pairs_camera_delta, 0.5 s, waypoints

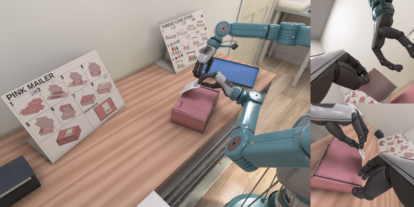R 232 -142 1016, 0 76 66, -79 40 -46, 32, tips 15 23 125, 21 70 125, 4 70 125. L 207 -95 923, -80 5 60, 38 81 44, 0, tips 16 -42 123, 21 -52 124, 4 -52 124. Base. Camera 698, 0 -76 -65

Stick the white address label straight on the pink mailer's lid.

R: position x=-34 y=+41 z=-26 rotation rx=+0.0 ry=+0.0 rz=+0.1 grip=-1 thumb thumb_x=+0 thumb_y=+0 thumb_z=+0 index index_x=+0 index_y=+0 index_z=+0 middle middle_x=+0 middle_y=+0 middle_z=+0 | L: position x=+28 y=+44 z=+18 rotation rx=+0.4 ry=-0.3 rz=+0.4 thumb thumb_x=+5 thumb_y=-22 thumb_z=-11 index index_x=-2 index_y=+14 index_z=-6 middle middle_x=+1 middle_y=+8 middle_z=-4
